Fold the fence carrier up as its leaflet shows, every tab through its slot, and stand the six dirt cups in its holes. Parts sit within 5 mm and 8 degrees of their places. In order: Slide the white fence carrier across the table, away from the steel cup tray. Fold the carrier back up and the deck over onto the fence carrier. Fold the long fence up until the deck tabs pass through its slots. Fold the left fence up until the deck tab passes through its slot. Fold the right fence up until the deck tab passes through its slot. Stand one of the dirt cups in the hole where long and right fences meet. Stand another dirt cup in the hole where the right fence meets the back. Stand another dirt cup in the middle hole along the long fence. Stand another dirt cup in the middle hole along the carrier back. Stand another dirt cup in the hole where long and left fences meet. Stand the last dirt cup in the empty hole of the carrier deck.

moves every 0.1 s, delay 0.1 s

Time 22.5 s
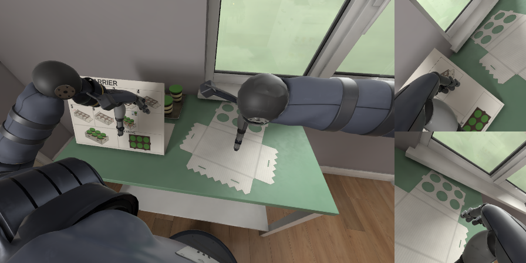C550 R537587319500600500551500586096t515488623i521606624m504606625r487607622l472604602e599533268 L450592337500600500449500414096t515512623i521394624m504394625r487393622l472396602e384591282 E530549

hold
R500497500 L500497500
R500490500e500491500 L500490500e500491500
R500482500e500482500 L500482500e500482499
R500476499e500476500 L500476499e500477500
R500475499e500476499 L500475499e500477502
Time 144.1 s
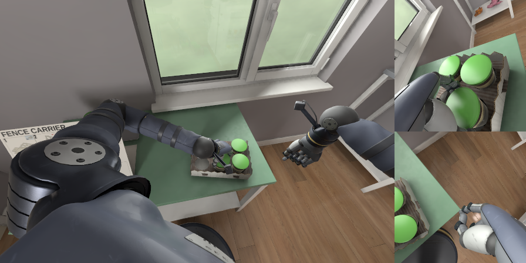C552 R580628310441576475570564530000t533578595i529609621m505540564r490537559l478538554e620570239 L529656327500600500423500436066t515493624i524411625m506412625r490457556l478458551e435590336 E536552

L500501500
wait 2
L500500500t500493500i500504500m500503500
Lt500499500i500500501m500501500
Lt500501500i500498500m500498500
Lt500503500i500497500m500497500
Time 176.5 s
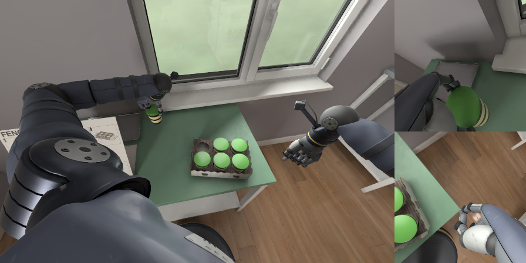C552 R580628310441576475570564530000t533578595i529609621m505540564r490537559l478538554e620569239 L453630379499600500581501441065t515492624i524410625m506412625r490458556l478458551e404569326 E536552

L547499477500542499500
L547499478500542500500
L546499478500542500500
L546499478499542499500
L546499478499543499500
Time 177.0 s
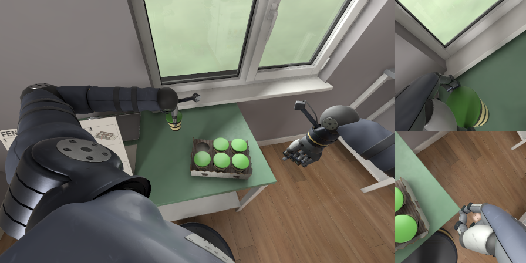C552 R580628310441576475570564530000t533578595i529609621m505540564r490537559l478538554e620569239 L478629367499600500515501401065t515492624i524410625m506412625r490458556l478458551e404569326 E536552

L547499478500543499500
L546499478500542499500e509505506
L543500480500539499500e512505508
L538502483500534499500
L526508488499524499500
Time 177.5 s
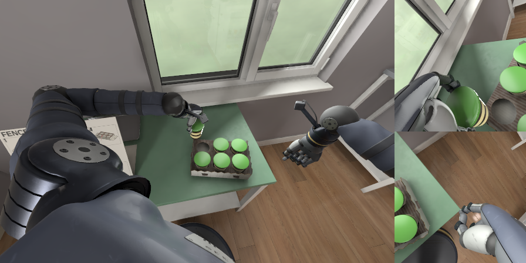C552 R580628310441576475570564530000t533578595i529609621m505540564r490537559l478538554e620570239 L502629355499600501441500419065t515492624i524410625m506412625r490458556l478458551e408572329 E536552

L515512494499513499500
L506509498500506499500
hold
L500500500
L500499499499499500500
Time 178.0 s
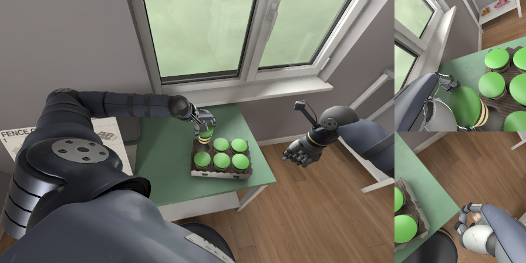C552 R580628310441576475570564530000t533578595i529609621m505540564r490537559l478538554e620570239 L510634352500600501423500436065t515492624i524410625m506412625r490458556l478458551e411576330 E536552

hold
L500499500
L500501500
L499511499
L498522498
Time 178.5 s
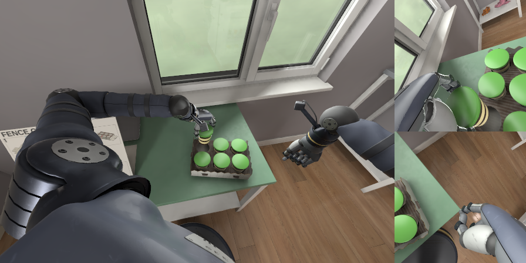C552 R580628310441576475570564530000t533578595i529609621m505540564r490537559l478538554e620570239 L510634351500600500423500436065t515492624i524410625m506412625r490458556l478458551e411576330 E536552

L499532498
L499537499
L500535499
L500529500
L500520500
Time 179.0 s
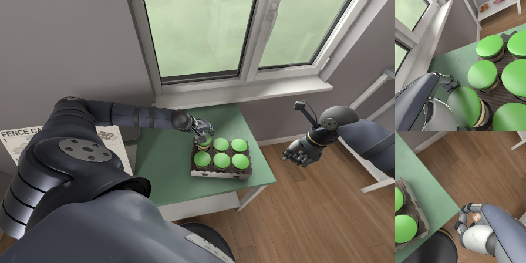C552 R580628310441576475570564530000t533578595i529609621m505540564r490537559l478538554e620570239 L510650351500600500423500436065t515492624i524410625m506412625r490458556l478458551e413582328 E536552

L500513499
L500507500
L500504500
hold
hold
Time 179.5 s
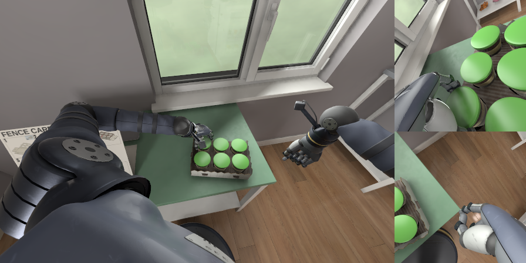C552 R580628310441576475570564530000t533578595i529609621m505540564r490537559l478538554e620570239 L510657351500600500423500436065t515492624i524411625m506412625r490458556l478458551e414586328 E536552

L500501500t501489500i499505501m500506500r500499500
Lt500496500i500502500m500502500
Lt500501500i500499500m500499500r500501500
L500500500t500502500i500498500m500498500r500501500
Lt500503500i500497500m500497500
Lt500504500i500496500m500496500
Lt500509500i500494500m500493500r500500503l500501504
Lt500507500i500497500r500501503l500501503
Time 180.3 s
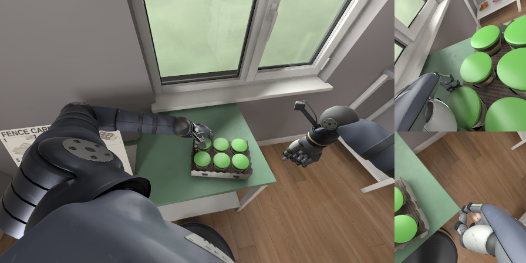C552 R580628310441576475570564530000t533578595i529609621m505540564r490537559l478538554e620570239 L510657351500600500423500436075t515497624i524406625m507408625r490458556l478458551e414586328 E536552

Lr500501507l501502506
Ll500501502
Ll501502503
Lr500500502l501501503
Lr500500502
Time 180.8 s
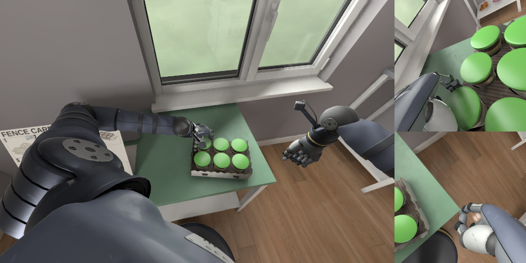C552 R580628310441576475570564530000t533578595i529609621m505540564r490537559l478538554e620570239 L510657351500600500423500436084t515503624i524404625m507403625r490459563l478461557e414586328 E536552

L500498500r500500502
L500494500l500500501
L499486500
L499480499
L500485500
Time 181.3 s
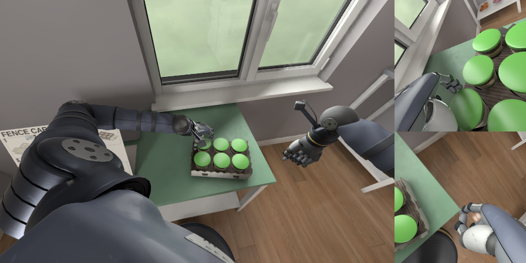C552 R580628310441576475570564530000t533578595i529609621m505540564r490537559l478538554e620570239 L510653351500600500423500436084t515503624i524404625m507403625r490459566l479461559e413584328 E536552

hold
L500500500
hold
L500498499t500504500i500496500m500496500
L499486499t500507499m500493500
L495474499i500496500
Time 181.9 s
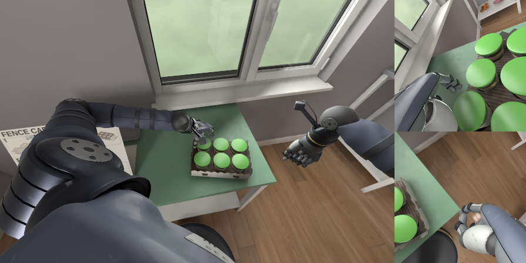C552 R580628310441576475570564530000t533578595i529609621m505540564r490537559l478538554e620570239 L510650351500600500423500436089t515505624i524402625m507401625r490459566l479461559e413583328 E536552

L479471500t500503500i500496500
L462474501
L450481501
L447486501
L451489501
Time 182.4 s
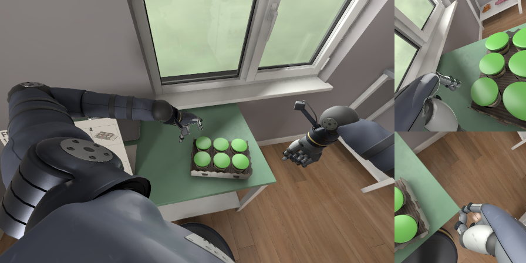C552 R580628310441576475570564530000t533578595i529609621m505540564r490537559l478538554e620570239 L493637351500600500423500436096t515510624i524397625m507397625r490459566l479461559e400566323 E536552

L457491501
L467494501
L476495501
L487497500
L495499500
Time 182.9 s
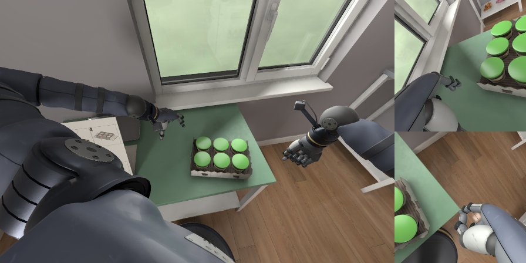C552 R580628310441576475570564530000t533578595i529609621m505540564r490537559l478538554e620570239 L474633352500600500423500436096t515510624i524397625m507397625r490459566l479461559e391545313 E536552

hold
hold
hold
hold
hold
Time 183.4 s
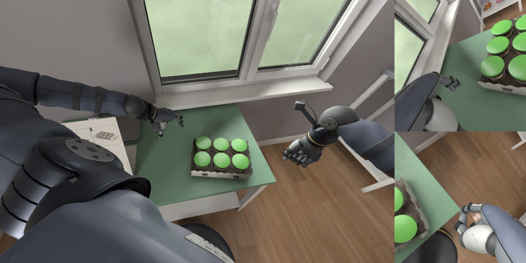C552 R580628310441576475570564530000t533578595i529609621m505540564r490537559l478538554e620570239 L474633352500600500423500436096t515510624i524397625m507397625r490459566l479461559e391544312 E536552

hold
hold
hold
hold
hold
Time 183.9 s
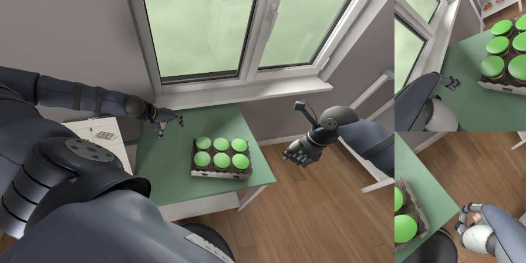C552 R580628310441576475570564530000t533578595i529609621m505540564r490537559l478538554e620570239 L474633352500600500423500436096t515510624i524397625m507397625r490459566l479461559e391544312 E536552

done
